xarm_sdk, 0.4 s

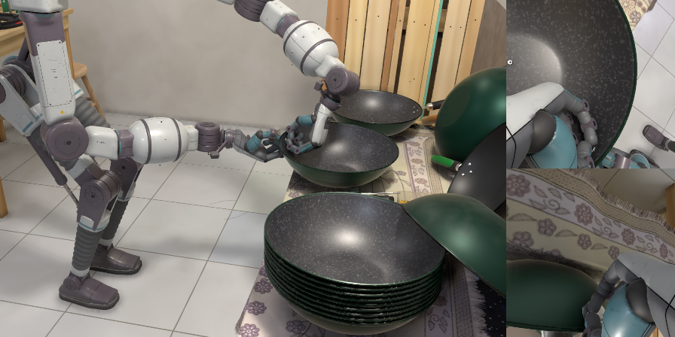R 669 82 638, 87 0 50, 46 40 -79, 0, tips 24 47 133, 27 68 135, 9 56 79. L 677 78 635, -87 13 -48, -39 42 82, 0, tips 20 -53 131, 33 -65 135, 8 -56 97. Base. Camera 923 -1478 1347, -20 87 -46, 97 23 2
right.set_servo_cartesian([668.8, 81.7, 638.3, -57.8, 20.4, -77.7])
right.set_gripper_position(0)
right.move_thumb(24.3, 46.6, 133.3)
right.move_index(27.4, 68.3, 135.3)
right.move_middle(8.9, 55.7, 78.7)
left.set_servo_cartesian([677.4, 77.7, 634.6, 120.2, -18.1, -108.9])
left.set_gripper_position(0)
left.move_thumb(20.1, -53.2, 130.9)
left.move_index(33.1, -64.8, 135.1)
left.move_middle(8.0, -55.8, 97.1)
base.move(0.0, 0.0, 0.0)

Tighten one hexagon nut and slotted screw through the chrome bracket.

right.set_servo_cartesian([669.8, 80.9, 638.2, -57.8, 20.3, -77.8])
right.move_thumb(24.9, 53.5, 130.3)
right.move_index(28.7, 61.8, 131.5)
right.move_middle(8.9, 55.7, 78.6)
left.set_servo_cartesian([676.0, 78.1, 635.3, 120.2, -18.1, -109.0])
left.move_thumb(12.5, -48.0, 132.3)
left.move_index(37.4, -67.5, 135.2)
left.move_middle(7.9, -55.8, 97.2)
base.move(-0.1, 0.0, 0.0)
